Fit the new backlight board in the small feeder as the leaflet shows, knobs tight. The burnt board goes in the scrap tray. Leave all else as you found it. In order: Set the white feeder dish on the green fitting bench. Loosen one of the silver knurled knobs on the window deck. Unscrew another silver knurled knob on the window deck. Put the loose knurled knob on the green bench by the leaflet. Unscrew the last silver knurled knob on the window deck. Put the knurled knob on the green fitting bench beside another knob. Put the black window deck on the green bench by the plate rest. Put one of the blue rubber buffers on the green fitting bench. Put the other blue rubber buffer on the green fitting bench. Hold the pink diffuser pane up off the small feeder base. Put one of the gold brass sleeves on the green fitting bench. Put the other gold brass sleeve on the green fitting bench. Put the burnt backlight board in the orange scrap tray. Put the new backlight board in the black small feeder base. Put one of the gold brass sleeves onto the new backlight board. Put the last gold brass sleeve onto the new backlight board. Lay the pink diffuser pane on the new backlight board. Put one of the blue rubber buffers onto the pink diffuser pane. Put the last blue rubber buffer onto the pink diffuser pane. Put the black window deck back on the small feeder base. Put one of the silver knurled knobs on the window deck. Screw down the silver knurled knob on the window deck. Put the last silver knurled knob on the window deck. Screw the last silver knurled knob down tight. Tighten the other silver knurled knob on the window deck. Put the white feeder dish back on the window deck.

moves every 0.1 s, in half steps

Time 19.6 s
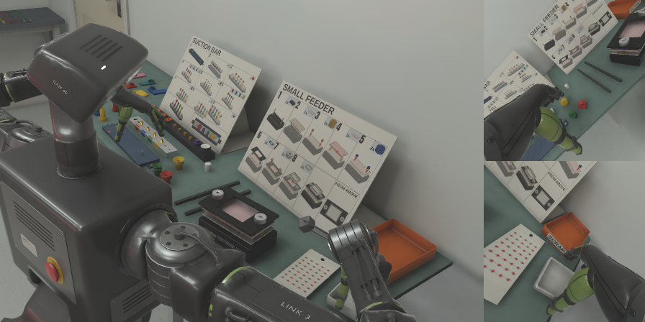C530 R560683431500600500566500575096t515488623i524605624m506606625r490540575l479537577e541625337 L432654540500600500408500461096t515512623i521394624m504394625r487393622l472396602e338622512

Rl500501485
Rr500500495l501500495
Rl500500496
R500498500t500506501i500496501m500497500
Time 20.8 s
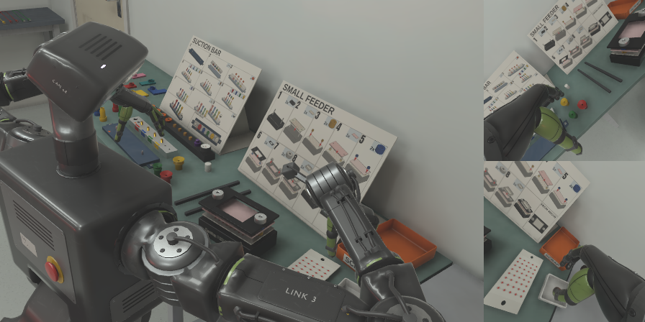C530 R551660439500600501574499568046t515516624i524576625m506578626r490540566l478539560e546619346 L432654540500600500408501461096t515512623i521394624m504394625r487393622l472396602e338622512

R416494573499530498500t500502500m500496500e551458636
R414498574502530499500t500505499i500496499m500497499l500500499e536454654
R414500574502530499500t500501500i500499500m500499500
R413498572500530500500i500501500
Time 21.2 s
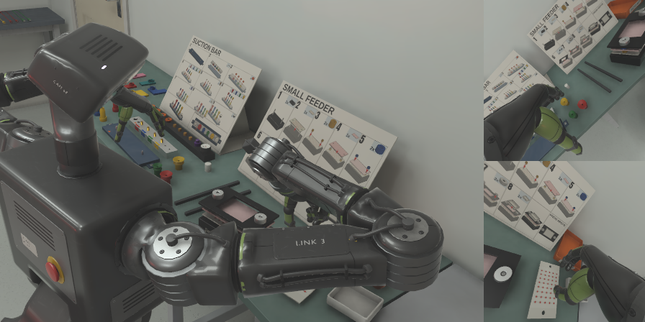C530 R531659457502600501588498548039t515520624i524573625m506574625r490540566l478539559e554610378 L432654540500600500408500461096t515512623i521394624m504394625r487393622l472396602e338622512

R411498574500530500500e480458672
R411500574502528499500e451440664
R413500572502528499500e427426648
R412498571500530500500e408420632
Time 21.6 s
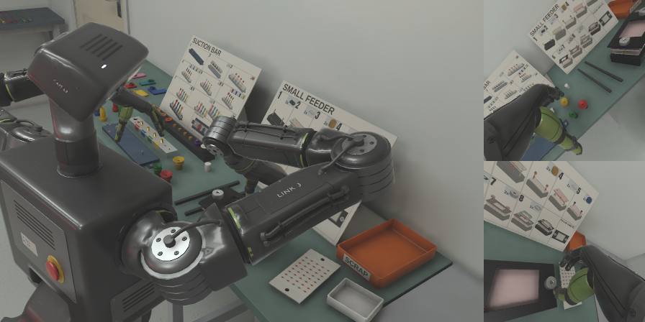C530 R512659473503600501596496527041t515519624i524575625m506575625r490540566l478539559e545598413 L432654540500600500408500461096t515512623i521394624m504394625r487393622l472396602e338622512

R412496571500530500500e396434621
R414498570502530499500e398468610
R419500567502526499500e405492594
R426500560500524500500e419522583
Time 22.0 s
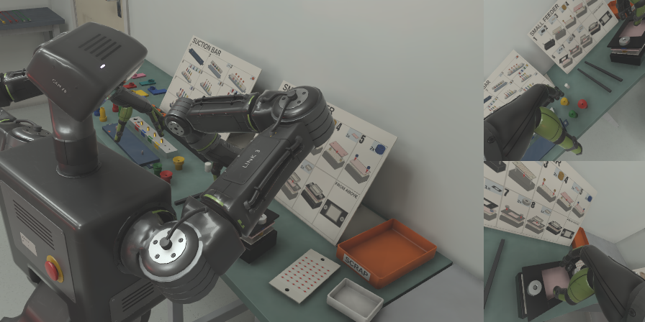C530 R494659488505600500600495506041t515519624i524575625m506575625r490540566l478539559e524589437 L432654540500600500408500461096t515512623i521394624m504394625r487393622l472396602e338622512

R442498547500520500500e445544567 L502496496
R461502531502514499500e466546547
R479502515502506499500e481528526
hold
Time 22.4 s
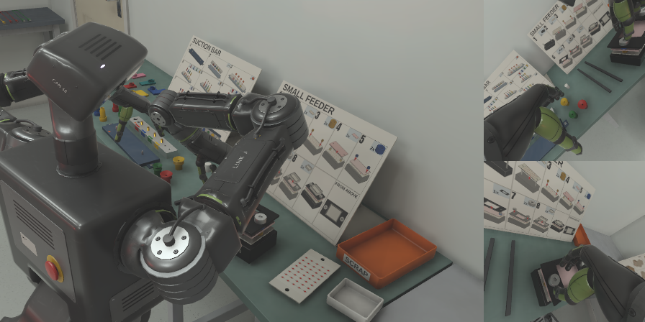C530 R487660495506600500600494497041t515519624i524575625m506575625r490540566l478539559e515597447 L432654540500600500408500461096t515512623i521394624m504394625r487393622l472396602e338622513

hold
hold
hold
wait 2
R502496496
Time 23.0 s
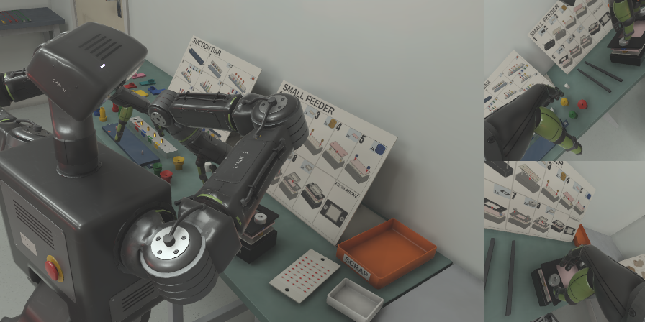C530 R487660495506600500600494497041t515519624i524575625m506575625r490540566l478539559e515597447 L432654540500600500408500461096t515512623i521394624m504394625r487393622l472396602e338622512

hold
hold
hold
R500508496500502500500
R500520496
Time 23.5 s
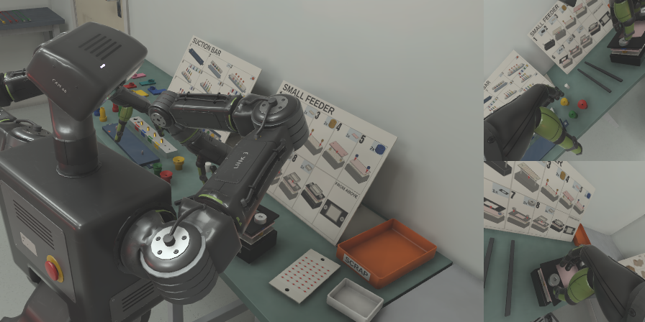C530 R487661494506600500600494497041t515519624i524575625m506575625r490540566l478539559e515597447 L432654540500600500408500461096t515512623i521394624m504394625r487393622l472396602e338622512

R499530498
R502532499e504532510
R501528497e506540510
R501522497e504530507
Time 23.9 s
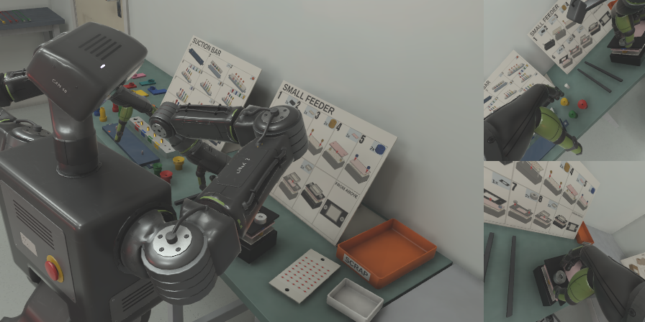C530 R487667494506600500600494497041t515519624i524575625m506575625r490540566l478539559e516604449 L432654540500600500408500461096t515512623i521394624m504394625r487393622l472396602e338622512

R501512497e500516504
hold
Rt500501500
hold
Rt500506500i500494500m500494500
Rt500512500i500488500m500488500
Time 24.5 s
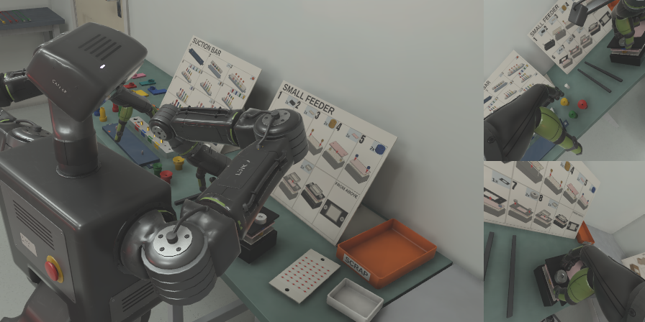C530 R487668494506600500600494497040t515519624i524574625m506574625r490540566l478539559e517605449 L432654540500600500408500461096t515512623i521394624m504394625r487393622l472396602e338622512

Ri500488500m500488500
Rt500508498i499498499m500499499
R503504498500498500500t502525492i498492497m500494496r500501498l501501498
Rt504541482i497484493m499486492r500500497
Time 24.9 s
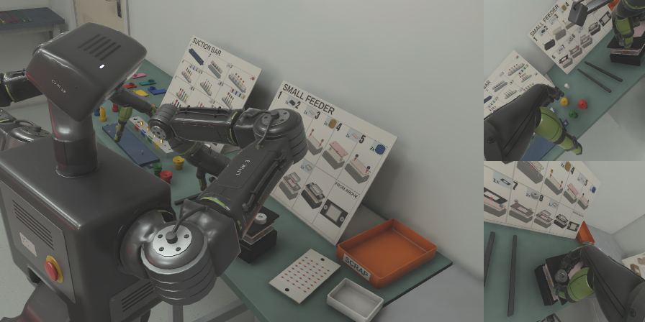C530 R486668495506600500600494497027t517524624i523567625m506566624r490540565l479539559e517605449 L432654540500600500408500461096t515512623i521394624m504394625r487393622l472396602e338622512

R502502496500498500500t504544479i498481493m499483492r500500497l501501497
R504502495498496501500r500500497
R503500493498488501500t499540479i497479493m500480492r500500497l500500498
R503502493499458498500t498541478i497478492m500480491r500500497l500500498
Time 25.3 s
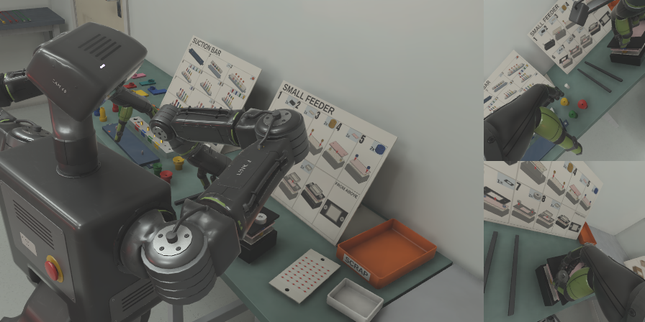C530 R487668495505600501600495501017t523531623i523563624m504563623r490540562l479540556e518605449 L432654540500600500408500461096t515512623i521394624m504394625r487393622l472396602e338623513

R503502493499426498500r500500497l500500498
R501502494499408498500
R501502494499404498500t492539479m504484492r500501497l500501498e558482445
R501500494500404500500t487532483l500501498
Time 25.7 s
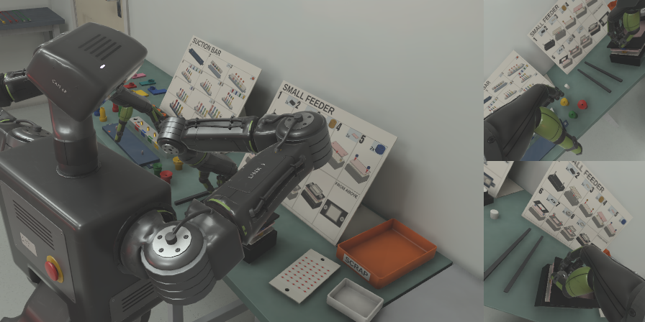C530 R487668495505600504582494557004t533540620i524561624m502557622r491540558l479540553e528602440 L432654540500600500408500461096t515512623i521394624m504394625r487393622l472396602e338623513

R498500497498408501500t488529485i496481493m503486493
R496500490497440499500t487512495i498487496m499488495r499501498l500501498
Rt489500502i500491498m498495499
Rt488493506i501494500m499499501
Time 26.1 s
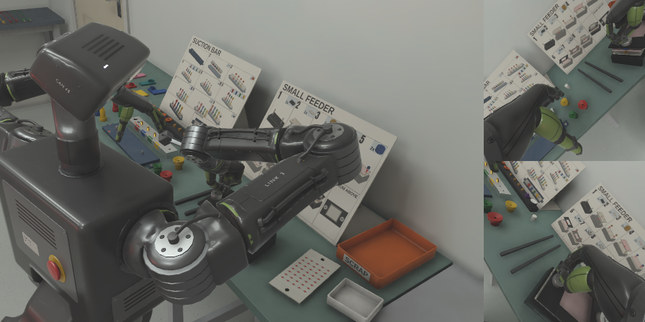C530 R488668496503600505551494586000t530556614i522557623m507553621r490541556l478542551e537603431 L432654540500600500408500461096t515512623i521394624m504394625r487393622l472396602e338622512

Rt487490506i500495500m500501501r500502499
R493500488498500501500t489488507i500496500m500501501r500501500
R493498488493512504500t489483507i501500500m500505501r500500501l500499501e490494511
R494496490490530506500t490474508i501508500m500512502r500498506l501498505e479488523
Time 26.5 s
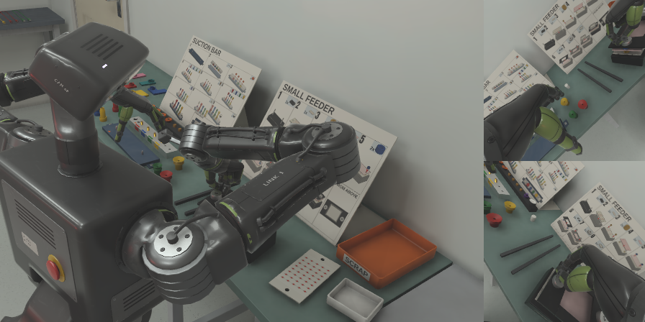C530 R487668496502600504554496584000t530554617i522558625m506555623r490542556l478542551e536602431 L432654540500600500408500461096t515512623i521394624m504394625r487393622l472396602e338622512

R496496490493564507500t489467508i501514500m500517502r500498510l501497509e455488544
R498496489495598503500t488466507
R499500487497614502500t483466505
R496500486497616499500t481468503r500500502
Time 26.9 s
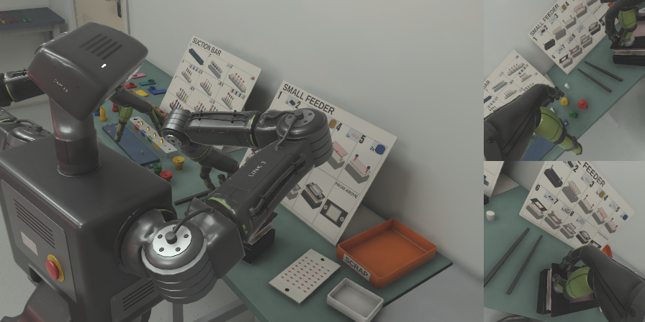C530 R487667496499600501594500535023t527534622i523571625m506572625r490540565l479539559e525602442 L432654540500600500408500461096t515512623i521394624m504394625r487393622l472396602e338622512

R497502488497616499500t482471502
R497502492497608499500t483482499e448526541
R501498497499568498500t499504501e465510524
R501498497499524498500t505513501
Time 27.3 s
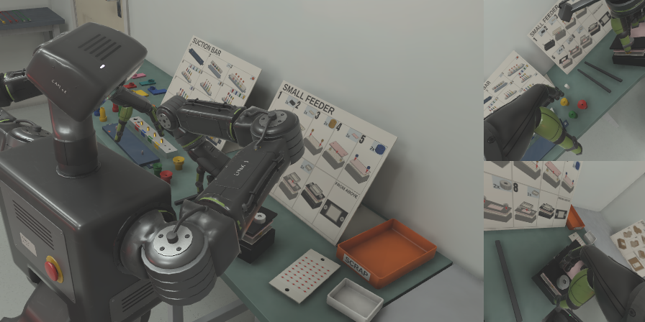C530 R487668494500600500593500464050t507507624i523572625m506572625r490540566l479539560e515607451 L432654540500600500408500461096t515512623i521394624m504394625r487393622l472396602e338622512

R501498497500504500500t507514501
hold
R498498497t502505500i500495500m500494500
R489502490499498494500t501512500i500489500m500489500e484494508
